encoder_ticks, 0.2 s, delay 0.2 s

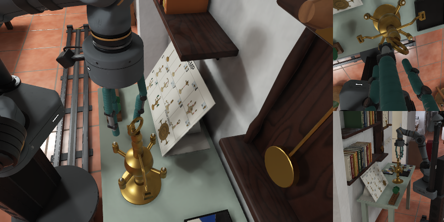R joints 37 -60 8 73 -42 123 -74, 459 23 327, -1 0 -100, 81 -58 -1, 58. Torso joints 656. Base. Camera 617 -273 726, -13 65 -75, 97 25 5
2469,1365,2140,2882,1565,3448,1204,58,656,0,0,2048

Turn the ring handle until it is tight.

2500,1414,2154,2863,1562,3450,1122,58,656,0,0,2048
